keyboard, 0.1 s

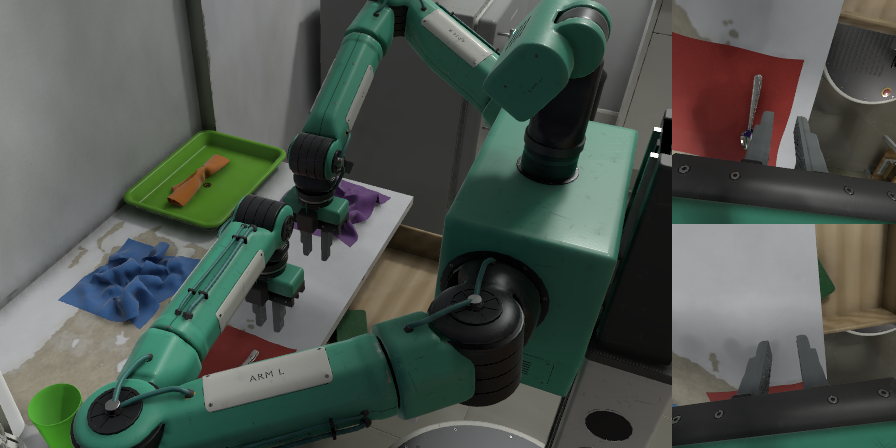R -30 824 958, 1 100 0, 91 -1 -41, 27. L -104 823 778, 0 100 -1, 91 0 -41, 22. Base. Camera 1692, 0 62 78, 100 -1 0

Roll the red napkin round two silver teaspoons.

R> a7 f6 s19 L> a8 f6 s18
